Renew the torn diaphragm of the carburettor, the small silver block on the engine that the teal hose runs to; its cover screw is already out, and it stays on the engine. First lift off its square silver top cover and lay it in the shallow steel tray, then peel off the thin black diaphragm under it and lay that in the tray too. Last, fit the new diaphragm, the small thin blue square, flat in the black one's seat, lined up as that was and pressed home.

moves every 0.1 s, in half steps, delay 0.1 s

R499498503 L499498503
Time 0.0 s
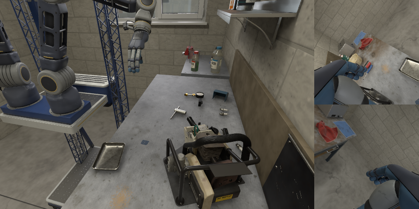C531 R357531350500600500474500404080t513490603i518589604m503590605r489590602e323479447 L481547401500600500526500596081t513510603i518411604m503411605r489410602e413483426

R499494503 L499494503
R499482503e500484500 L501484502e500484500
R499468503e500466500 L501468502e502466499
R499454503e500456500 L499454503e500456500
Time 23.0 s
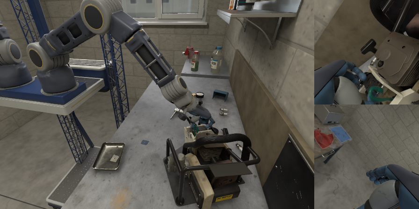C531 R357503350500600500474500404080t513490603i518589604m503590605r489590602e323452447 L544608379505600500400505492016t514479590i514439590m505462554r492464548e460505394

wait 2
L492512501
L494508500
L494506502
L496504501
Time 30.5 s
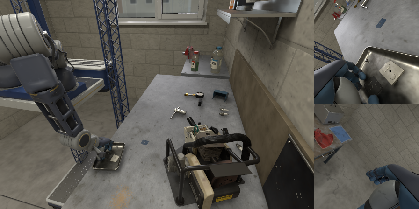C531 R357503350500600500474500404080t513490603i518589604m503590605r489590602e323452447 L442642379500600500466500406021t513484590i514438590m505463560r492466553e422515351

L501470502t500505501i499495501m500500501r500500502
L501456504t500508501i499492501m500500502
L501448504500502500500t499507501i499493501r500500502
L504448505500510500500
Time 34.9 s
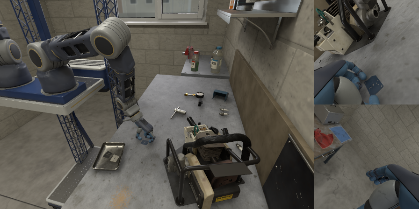C531 R357503350500600500474500404080t513490603i518589604m503590605r489590602e323452447 L484642399494598483406500535024t513486590i513436592m505463562r492466556e465521390

L499510503
L499512503
Lt501489500i501510500
Lt500498501i500502500r500500499
L498512501t500496500i500503499m500500497r500500497
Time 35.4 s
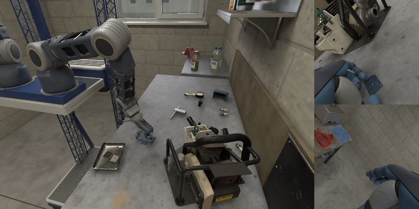C531 R356503350500600500474500404080t513490603i518589604m503590605r489590602e323452447 L485643399494598483406501535019t514483590i514440591m505463562r492466556e465522390

Lt500497500i500501499
Li500502500
Lm500500497r500500498
Lr500500498
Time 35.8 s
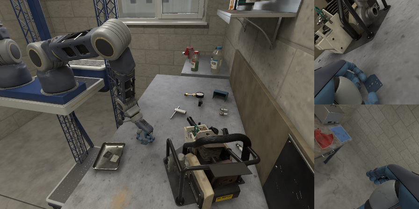C531 R356503350500600500474500404080t513490603i518589604m503590605r489590602e323452447 L484643399494598484406500535017t514482589i514441590m505463559r492466553e465523390

Li500503500m500500497r500500498
Lt499498501r500500498
Lt499497501r500499498
Lr500499499
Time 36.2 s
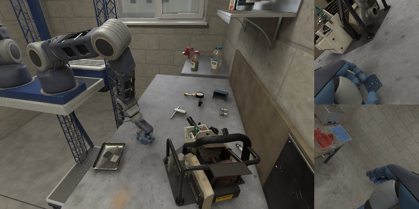C531 R356503350500600500474500404080t513490603i518589604m503590605r489590602e323452447 L484643399494598484406500535016t514481589i514441590m505463556r492466551e465523390

Lm500500501r500499500
Lt500497500
Lr500500501
hold
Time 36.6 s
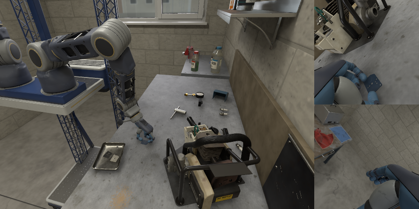C531 R356503350500600500474500404080t513490603i518589604m503590605r489590602e323452447 L484643399494598484406500535016t514480589i514441590m505463557r492465550e465522390

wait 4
L501500502
hold
hold
hold
L499498503
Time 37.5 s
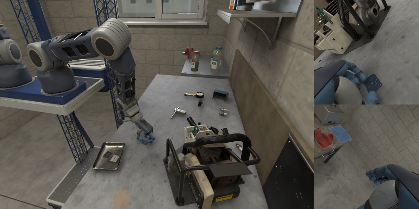C531 R357503350500600500474500404080t513490603i518589604m503590605r489590602e323452447 L484643399494598484406500535015t514480590i514441591m505463557r492465551e465522390

hold
hold
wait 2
Lt500499500i500502500
Lt500500499i500501500
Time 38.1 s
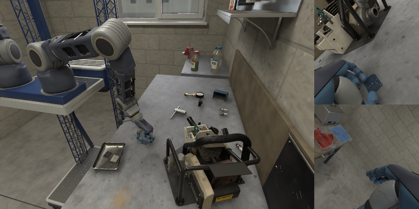C531 R357503350500600500474500404080t513490603i518589604m503590605r489590602e323452447 L484643399494598483406500535015t514480590i514442591m505463557r492465551e465522390

Lt500504500i500496500
Lt499506501i499493500
Lt499506501i499492500m500500502r500501502
Li499494500m500500504r500501503
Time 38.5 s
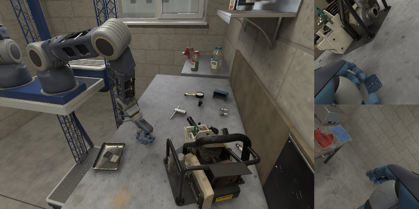C531 R357503350500600500474500404080t513490603i518589604m503590605r489590602e323452448 L484643399494598483406500535021t514484590i514437591m505463557r492465551e465522390

Lt499503500i499498500m500500504r500501504
Lm500500503r500500503
Lt499502501i500501501m500500502
Lt500502501
hold
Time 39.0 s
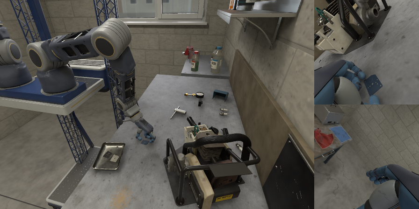C531 R357503350500600500474500404080t513490603i518589604m503590605r489590602e323452447 L484643399494598483406500535025t513487590i513434591m505464562r492466555e465522390

hold
L498504501t499504501i500498500
hold
L498500501t498504500
L498494501t500501500i500502500
L498482501t500498499i500503499
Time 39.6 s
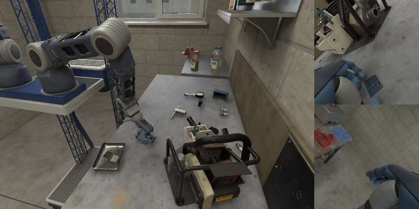C531 R357503350500600500474500404080t513490603i518589604m503590605r489590602e323452447 L484642399494598484406500535028t512489591i513433592m505464562r492466555e465522390

L499468503t501493499i501506499m500500498r500500498
L499462503498502501500t501490498i501508498m500500497
L499462503t500499500i500501500m500500501r500500501
L498466505t500503501i499497501m500500502
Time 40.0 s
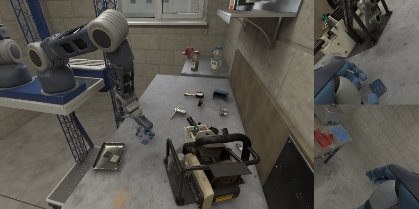C531 R357503350500600500474500404080t513490603i518589604m503590605r489590602e323452447 L484635399494598483407500536017t513481589i514440590m505464560r492466554e463514391

L496474506
L498486505
Li500499500
hold
